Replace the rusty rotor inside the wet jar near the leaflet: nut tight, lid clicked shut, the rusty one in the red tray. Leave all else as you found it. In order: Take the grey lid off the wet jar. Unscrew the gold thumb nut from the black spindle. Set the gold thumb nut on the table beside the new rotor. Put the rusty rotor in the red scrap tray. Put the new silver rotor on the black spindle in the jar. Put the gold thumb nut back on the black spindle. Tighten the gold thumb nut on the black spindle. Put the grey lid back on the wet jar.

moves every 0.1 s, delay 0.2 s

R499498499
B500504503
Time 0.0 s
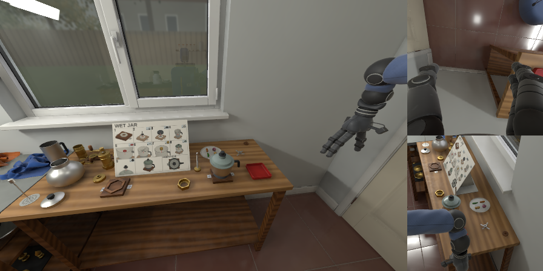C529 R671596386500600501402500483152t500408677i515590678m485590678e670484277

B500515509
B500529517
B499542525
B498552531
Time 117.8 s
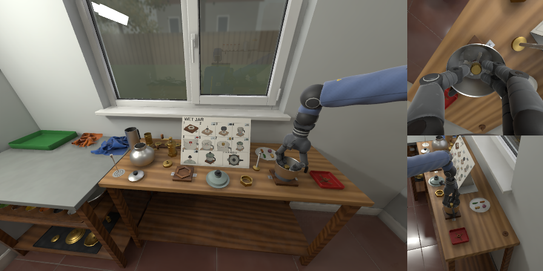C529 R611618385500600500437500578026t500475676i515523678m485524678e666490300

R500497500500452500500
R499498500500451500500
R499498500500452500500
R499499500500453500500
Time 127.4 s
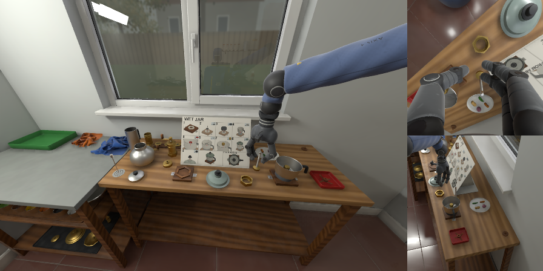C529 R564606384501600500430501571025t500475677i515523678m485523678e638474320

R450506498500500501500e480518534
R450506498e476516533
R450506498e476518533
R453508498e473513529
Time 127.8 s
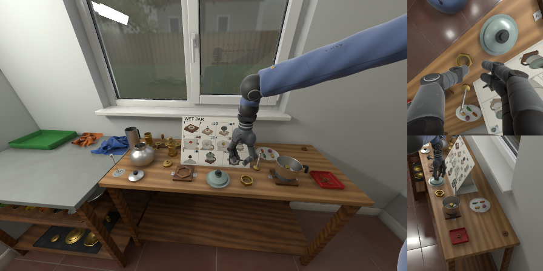C529 R542609383501600500430501571025t500475677i515523678m485523678e627480335

R463511498e474508523
R473514498e481509517
R485514498
R495510499
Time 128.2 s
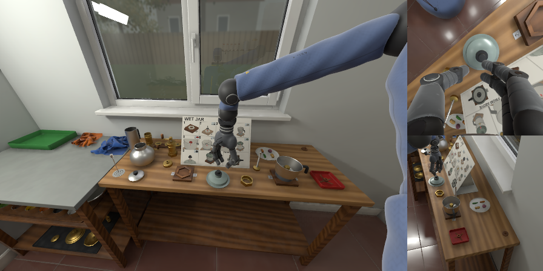C529 R524614382501600500430501571025t500475677i515523678m485523678e615483345

R500505499
R500501499
hold
hold
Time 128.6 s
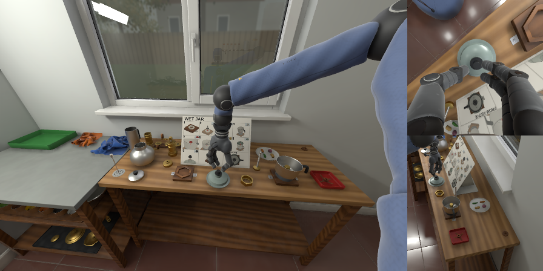C529 R522618382500600500430500571025t500475677i515523678m485523678e614485347

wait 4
R500499499
hold
hold
hold
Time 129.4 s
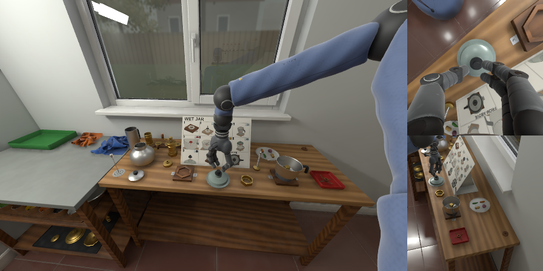C529 R522618383500600500430500571025t500475677i515523678m485523678e614485347

R499500499t500492500i500508500m500508500
R499502499t500483500i500517500m500517500
R499507499t500477500i500524500m500524500
R498513499t500474500i500527500m500527500
R497520500t500476500i500524500m500524500
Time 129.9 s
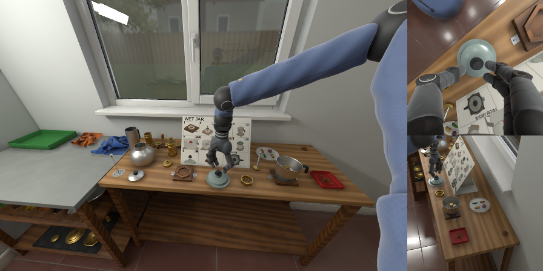C529 R522619383500600500430500571047t500464677i515534678m485534678e614485347

R497525500
R498524499i500508499e498518512
R499520498e500516510
R500513499501499500500e500511507
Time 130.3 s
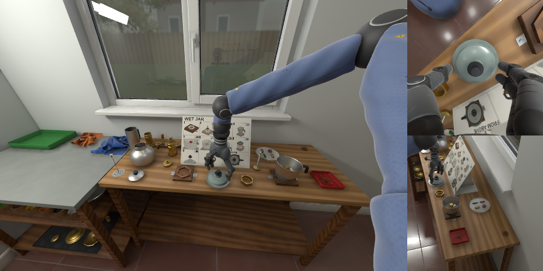C529 R521630383500600499430501571101t500437677i515561679m485561678e612491352

R500508499
R499505499m500501500
R499504499
hold
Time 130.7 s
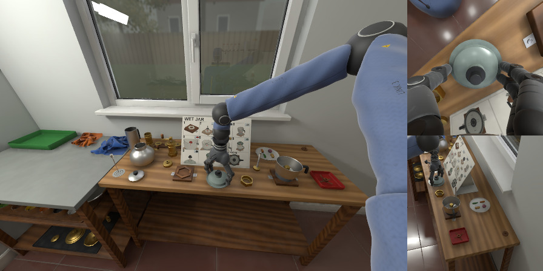C529 R521635383500600500429500571103t500436677i515562678m485561678e611494354

hold
Rt500505500i500495500m500496500
Rt500512500i500489500m500489500
Rt500517499i500487500m500488500
Rt500532496i500475499m500475499
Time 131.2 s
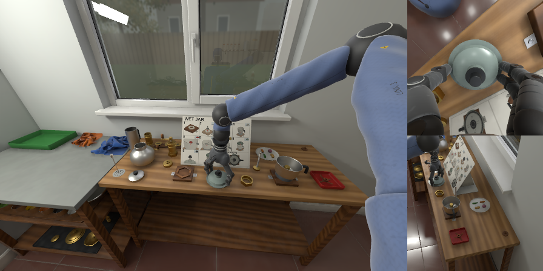C529 R521636383500600501429499571099t500438677i515560678m485561678e611494355

Rt500546491i500465496m500465496
R500497499i500464496m500464496
R500493499t500546490i500462495m500462495
R499488499i500461494m500461494
R499486498m500460494
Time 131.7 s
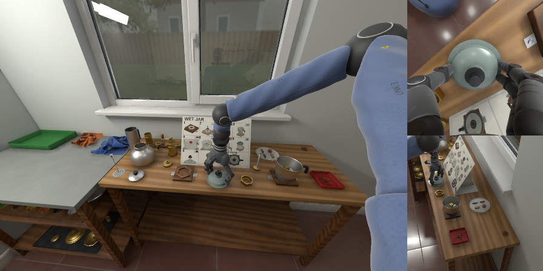C529 R521635383500600500429500571094t500442676i515559678m485560678e611494354

R499487499i500460494
R499491499
R499494499
R499497499
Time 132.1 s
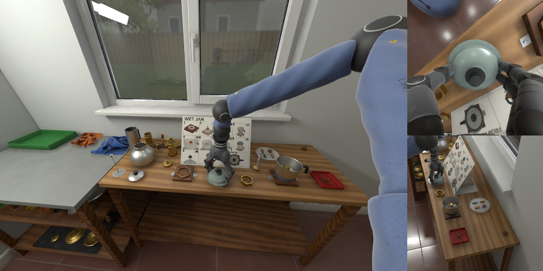C529 R521630383500600500429500571094t500443676i515559678m485560678e612491352

hold
hold
R499491499
R500483499
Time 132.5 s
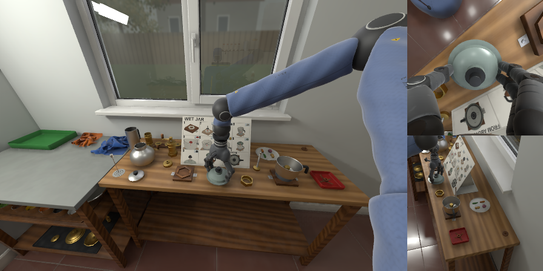C529 R521630383500600500429500571094t500443676i515559678m485560678e612491352

R501474499
R504468499e511489487
R515463500e520489481
R527464500e529490476
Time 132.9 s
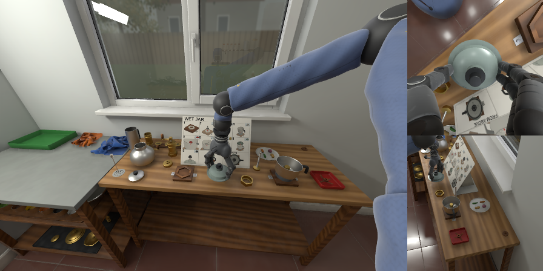C529 R522620383500600501429500571094t500443676i515559678m485560678e614485347

R538471500
R545480500
R549487500
R549490500e538509475
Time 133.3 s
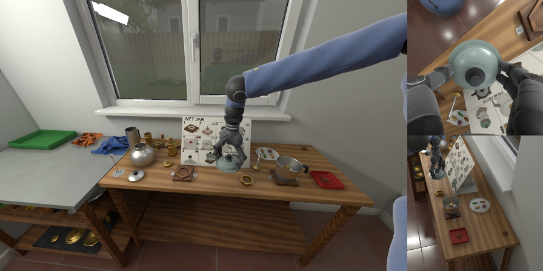C529 R538607383499600501429499570094t500443676i515559678m485560678e629482336

R550491500e537511475
R550492500e536511474
R549492500e533511475
R549491501e531512475
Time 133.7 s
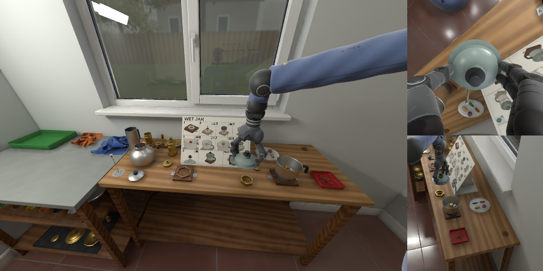C529 R560604384499600500429499570094t500443676i515559678m485560678e646486323

R549491501e530513474
R551491500e528515474
R551491500e526515475
R549492501e522512477
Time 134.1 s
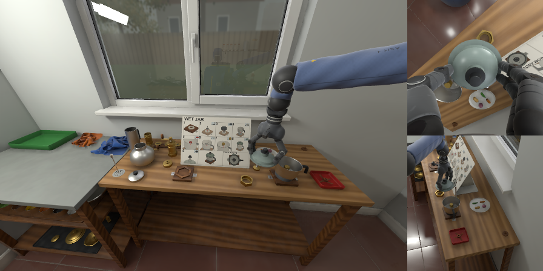C529 R579601385499600500429499570094t500443676i515559678m485560678e656490314

R548493501e515499474
R546495500e505485474
R536503500e498480480
R526513500e494481489
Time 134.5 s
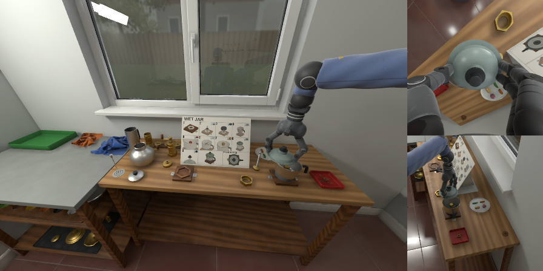C529 R602599385499600500429499570094t500443676i515559678m485560678e667492299

R514517500e491485498
R505516500500501499500e495494502
R500511499e499502504
R499507499
